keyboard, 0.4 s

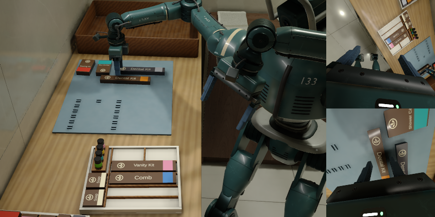R -186 884 1382, 1 100 0, 7 -1 100, 49. L 144 606 758, -32 95 -6, -66 -17 73, 110. Base. Camera 956, 0 62 78, 100 0 0

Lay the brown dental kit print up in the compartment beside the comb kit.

R> f2
